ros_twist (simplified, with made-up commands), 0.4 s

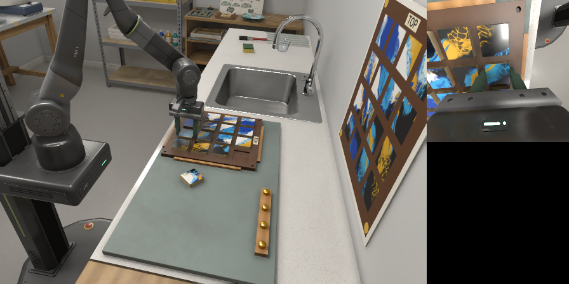R 454 157 43, 0 0 -100, -100 3 0, 51. Base. Camera 676 -714 642, -11 81 -58, 98 17 5

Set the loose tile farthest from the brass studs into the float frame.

twist: {linear: {x: 0.000, y: 0.000, z: 0.000}, angular: {x: 0.00, y: 0.00, z: 0.00}}
gripper: {position: 0.066}
cmd_vel: {linear: {x: 0.000, y: 0.000}, angular: {z: 0.000}}
